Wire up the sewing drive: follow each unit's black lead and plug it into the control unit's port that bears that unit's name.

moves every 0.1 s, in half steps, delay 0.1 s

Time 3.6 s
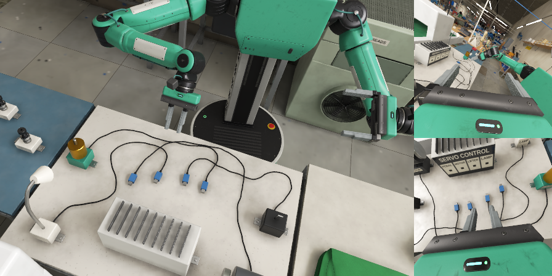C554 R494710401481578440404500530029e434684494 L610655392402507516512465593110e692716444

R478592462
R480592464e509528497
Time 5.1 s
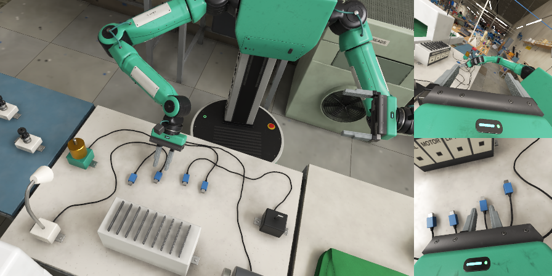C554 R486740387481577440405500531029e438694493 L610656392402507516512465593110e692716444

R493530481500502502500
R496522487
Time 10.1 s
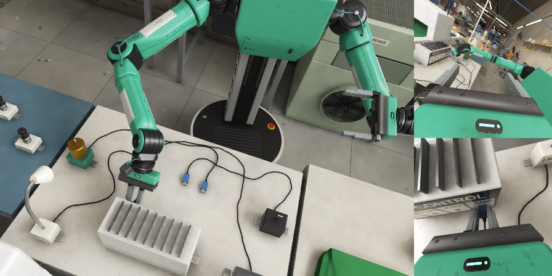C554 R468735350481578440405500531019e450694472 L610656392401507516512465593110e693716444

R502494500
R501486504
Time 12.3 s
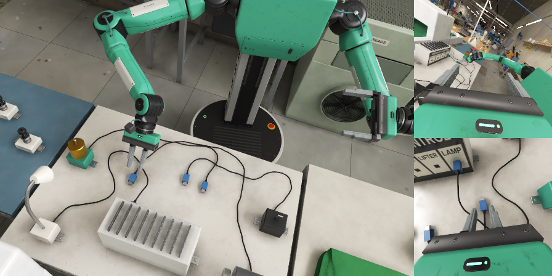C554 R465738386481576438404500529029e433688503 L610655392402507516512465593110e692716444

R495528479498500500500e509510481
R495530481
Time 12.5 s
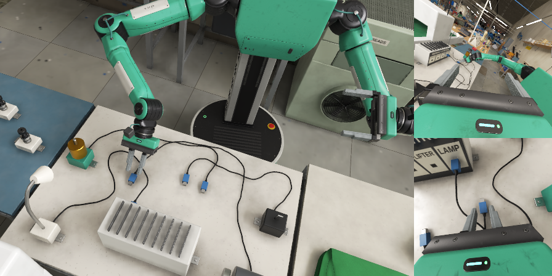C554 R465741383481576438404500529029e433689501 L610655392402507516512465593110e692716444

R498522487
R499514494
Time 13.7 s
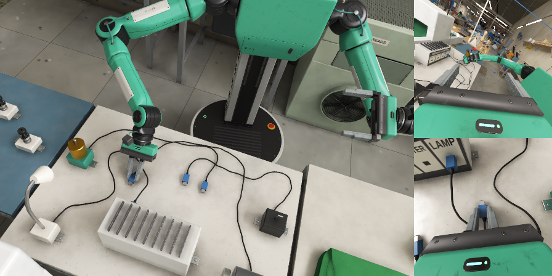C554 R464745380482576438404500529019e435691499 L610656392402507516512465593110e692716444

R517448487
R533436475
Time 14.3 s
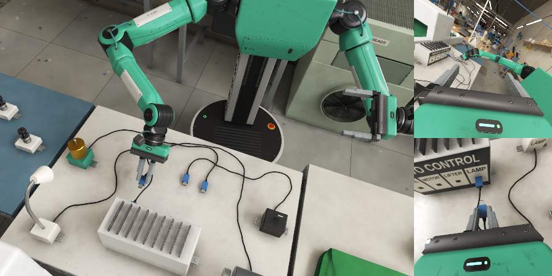C554 R479731368482576438404501529019e442692483 L610656392402507516512465593110e692716444

R590492436e564516412
R588502438
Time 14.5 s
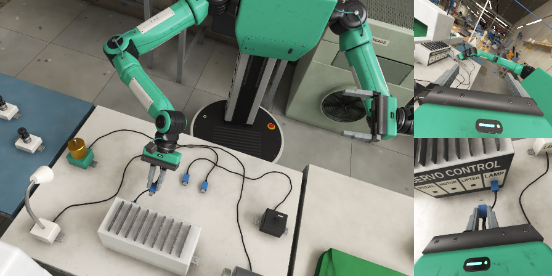C554 R486730363481576438404500530019e445694478 L610656392402507516512465593110e692716444

R574512438500502500500
R555522440
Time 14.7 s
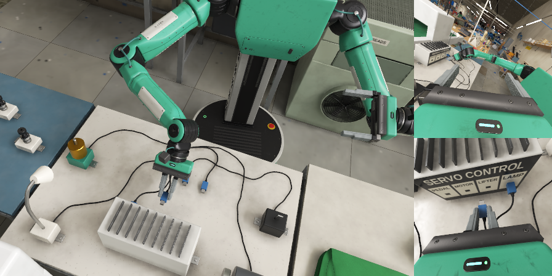C554 R496731354480576438405500530019e456696466 L610656392402507516512465593110e692716444

R528520454
R507512471
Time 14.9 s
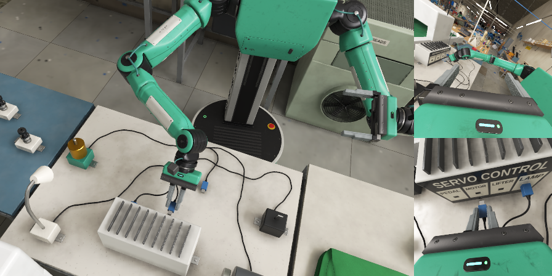C554 R500733349480576438405500531019e459697463 L611656392402507516512465593110e692716444

R498504487
hold
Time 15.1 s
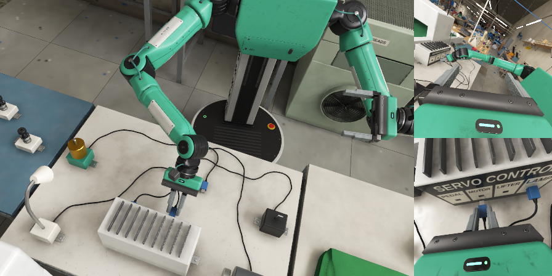C554 R500735346480576438405500530019e462697460 L610655392402507516512465593110e692716444

hold
R496500497
R493502493
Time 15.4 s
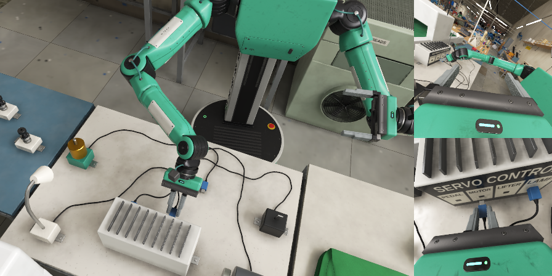C554 R500735346480576438405500530019e462697460 L610655392402507516512465593110e693716444

R494500489498502498500
R496498489
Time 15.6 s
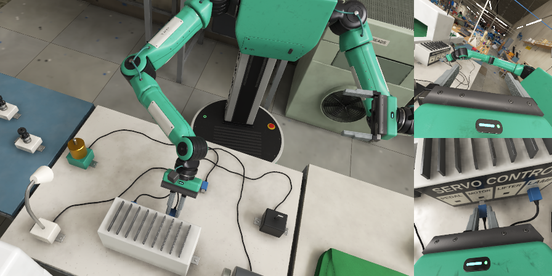C554 R499735345480576438405500531019e463697460 L611656392401507516512465593110e693716444

R496496489500500500500
R496496489
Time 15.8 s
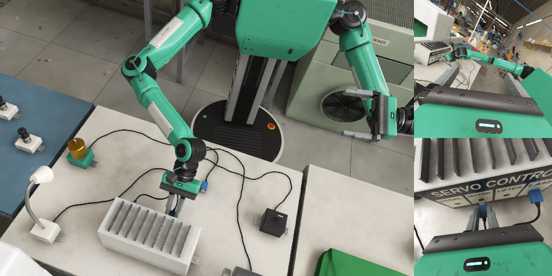C554 R499735344480576438405501531019e463698460 L611656392401507516512465593110e693716444

R496496487
R494498485
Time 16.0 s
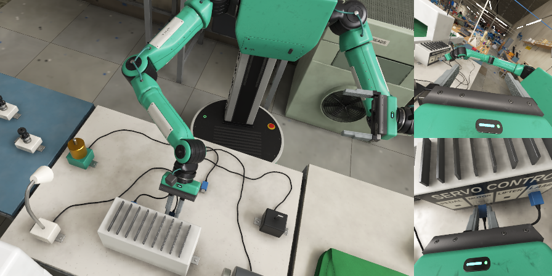C554 R499735343480576438405501531019e464697459 L611655392401507516512465593110e693716444

R493498483
R491498480
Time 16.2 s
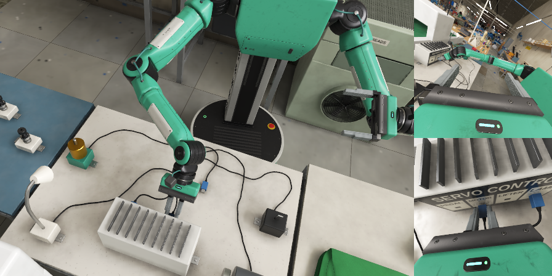C554 R498735342480576438405500531019e465697458 L611655392401507516512465593110e692716444

R490498476
R492498478
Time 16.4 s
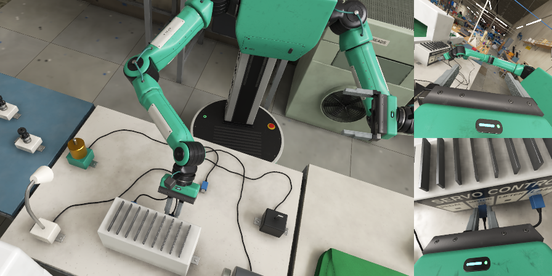C554 R498735341481577439405501531019e466697457 L611655392402507516512465593110e692716444

R491498480
hold
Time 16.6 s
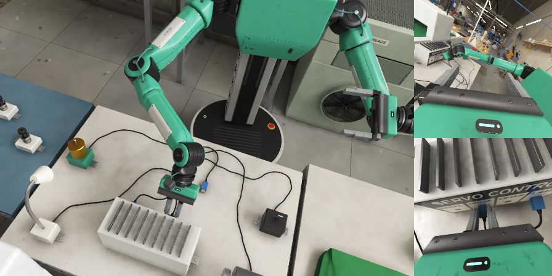C554 R498735341481577439405500531019e466697457 L611655393402507516512465593110e692716444

R492498488
R495498495
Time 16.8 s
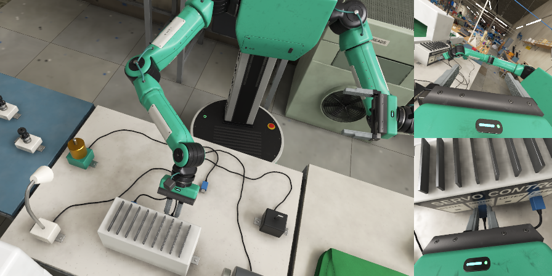C554 R498735341481577440405500531019e466697457 L611655392402507516512465593110e692716444

R498498502
R501498506
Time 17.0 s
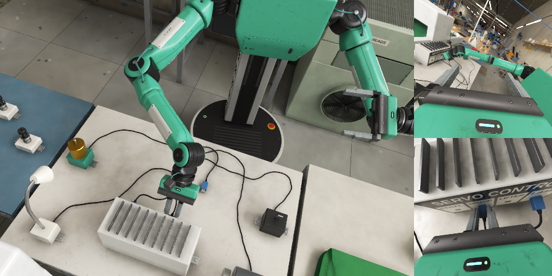C554 R498735340481577439405500531019e466697457 L611656392401507516512465593110e692716444

R501498506
hold
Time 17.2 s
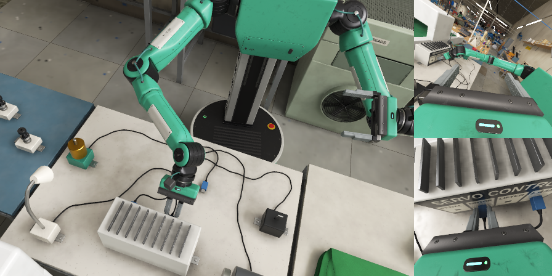C554 R498735341480576438405500531019e465697457 L610656391401507516512465593110e692716444

hold
hold
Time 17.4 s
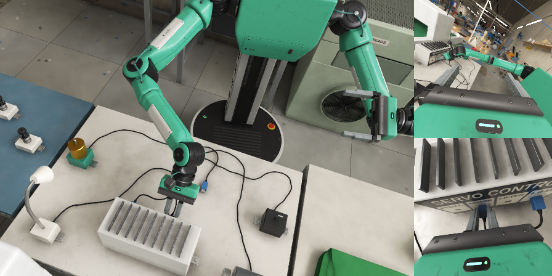C554 R498735341480576438405501531019e465697458 L610656391401507516512465593110e693716444

R499498504500500500510
R500496502
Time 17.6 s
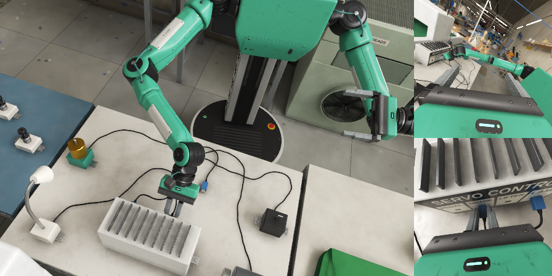C554 R498735341480576438405501531019e465697458 L611656392401507516512465593110e693716444

R501488506
R506478513
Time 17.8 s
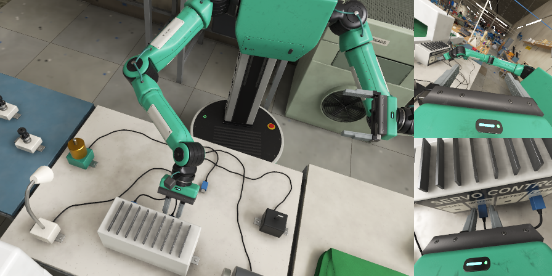C554 R498735341480576438405501531029e465697458 L611655392402507516512465593110e693716444

R517466531
R530460552500498500500
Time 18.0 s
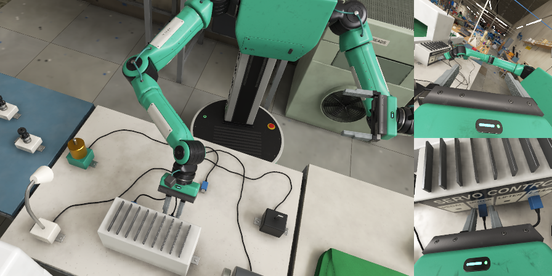C554 R498733342480576438405501531029e464696458 L611656392402507516512465593110e693716444

R545470571
R555486584502496500500
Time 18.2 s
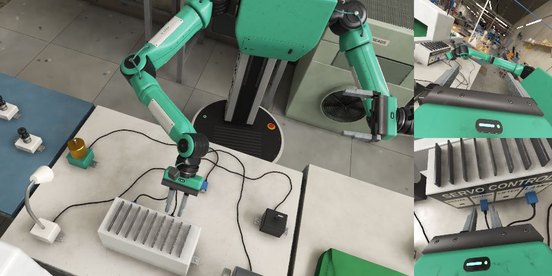C554 R502728348481576437405501530029e460696461 L611656392402507516512465593110e693716444

R562498588e485506518
R562506588502496498500
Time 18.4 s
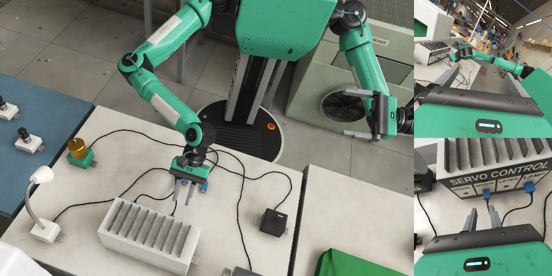C554 R507727355481576437404500529029e459696462 L611655392402507516512465593110e693716444

R564516588
R560524585502496500500
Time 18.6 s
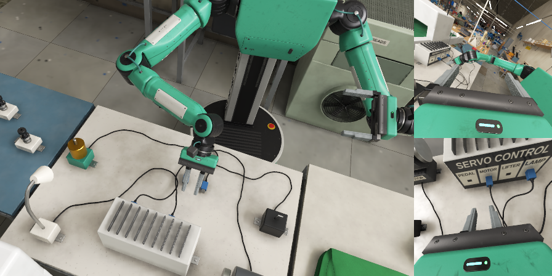C554 R513728364482576437404501528029e458697464 L611656392402507516512465593110e692716444

R552528576502496500500
R543534566
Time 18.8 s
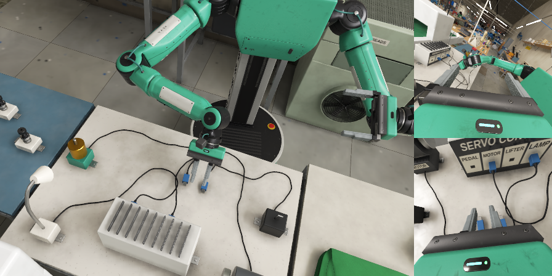C554 R520730373483576438404501527029e457699466 L611655392402507516512465593110e692716444

R529530546502498500500
R518520527
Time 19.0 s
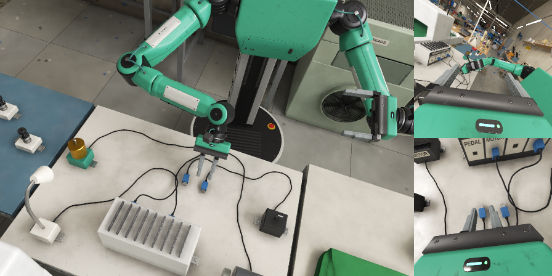C554 R524734380484577438403500526029e458702468 L611655392402507516512465593110e692716444

R508510514500498498500
hold
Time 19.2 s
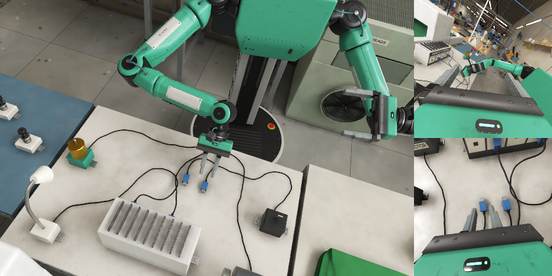C554 R526736383484577438403500525029e458704468 L611655392402507516512465593110e692716444

hold
hold
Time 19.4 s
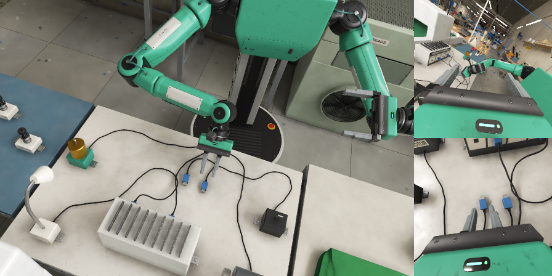C554 R527737383485577438403501525029e458704469 L611656392402507516512465593110e692716444

R498502498
R497508493
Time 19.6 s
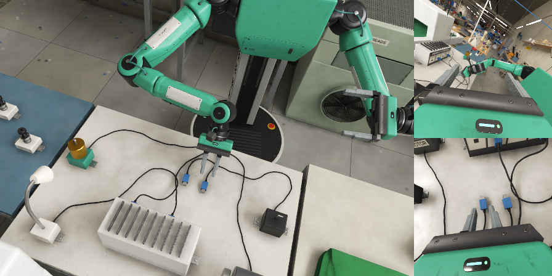C554 R527737383485577438403501525029e458704469 L611656392402507516512465593110e692716444

R496518485502500502500
R495526479
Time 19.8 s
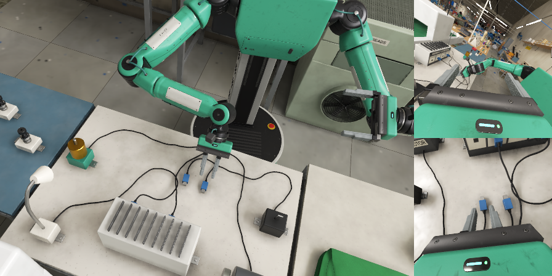C554 R526738382485577438403501525029e458704469 L611655392402507516512465593110e692716444

R495530479
R495530481
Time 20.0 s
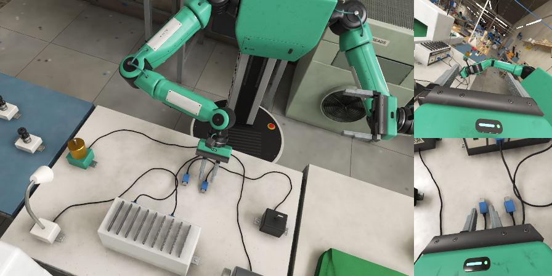C554 R526741379484577439403500525029e459705468 L611656392401507516512465593110e692716444

R496522487
R497514493
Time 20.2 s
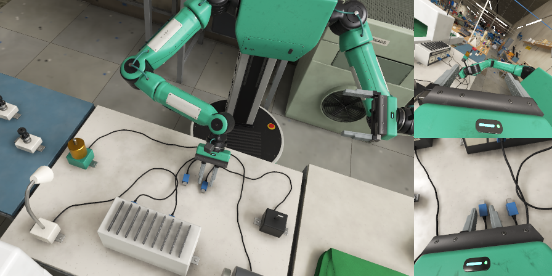C554 R525745377484577439403500525029e460706468 L611656392402507516512465593110e692716444

hold
R500500500
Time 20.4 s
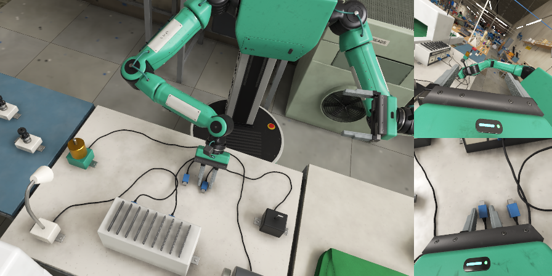C554 R525746377484577439403500525029e460707468 L611656392402507516512465593110e692716444

R500498502500500500471
R500498502
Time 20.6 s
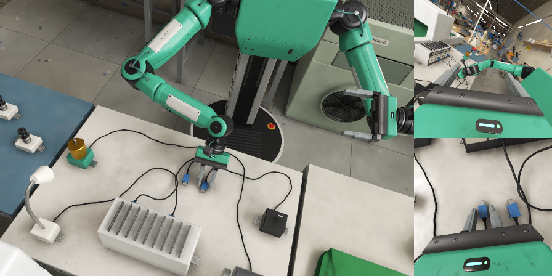C554 R525746377484577439403500525029e460707468 L611655392402507516512465593110e692716444

hold
hold
